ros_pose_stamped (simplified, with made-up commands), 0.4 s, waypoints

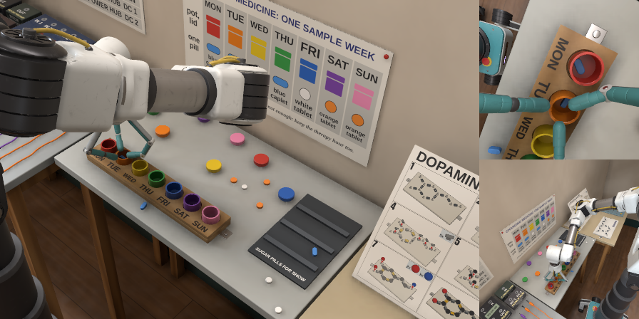R 412 29 820, 0 0 -100, 97 -25 0, 25, tips 0 -19 167, 17 9 167, -16 9 167. Base. Camera -352 -718 1805, 64 36 -68, 51 -86 2
pose: {position: {x: 0.4120, y: 0.0287, z: 0.8204}, orientation: {x: 0.791, y: 0.612, z: 0.000, w: 0.002}}
gripper: {position: 0.0248}
thumb: {thumb_x: 0.0000, thumb_y: -0.0187, thumb_z: 0.1666}
index: {index_x: 0.0167, index_y: 0.0093, index_z: 0.1672}
middle: {middle_x: -0.0161, middle_y: 0.0094, middle_z: 0.1669}
base: {forward: 0.0000, left: 0.0000, turn_left: 0.000}

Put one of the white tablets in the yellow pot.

pose: {position: {x: 0.4137, y: 0.0240, z: 0.8250}, orientation: {x: 0.792, y: 0.610, z: 0.000, w: 0.001}}
gripper: {position: 0.0262}
thumb: {thumb_x: 0.0000, thumb_y: -0.0197, thumb_z: 0.1676}
index: {index_x: 0.0172, index_y: 0.0099, index_z: 0.1671}
middle: {middle_x: -0.0171, middle_y: 0.0094, middle_z: 0.1679}
base: {forward: 0.0000, left: -0.0001, turn_left: 0.000}
